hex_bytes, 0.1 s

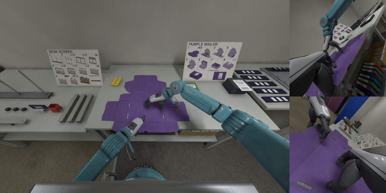R 64 543 363, -1 100 0, -98 -1 18, 61, tips 16 8 124, 21 84 126, 4 84 125. L -22 549 234, 20 92 33, -47 38 -79, 30, tips 17 -15 107, 16 -78 108, 6 -44 74. Base. Head 0 50. Camera 560, 0 76 65, 100 0 0

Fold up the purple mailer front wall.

80080080080080080065D8008008008008008008008008007D37D57CF74F7DF771B1B800800800800800800800800800800800800800800
